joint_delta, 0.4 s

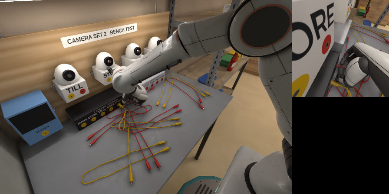R joints -14 34 95 148 -57 -19, 741 40 820, 41 14 -90, -2 -99 -16, 0, tips 23 57 154, 25 86 156, 9 64 88, -14 62 79, -31 60 72. Torso joints 438. Base. Camera 240 401 1344, 55 -55 -63, -71 -71 0

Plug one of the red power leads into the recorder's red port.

R523434584404524545511t500488501i499505500m500498512r500497508l501497506
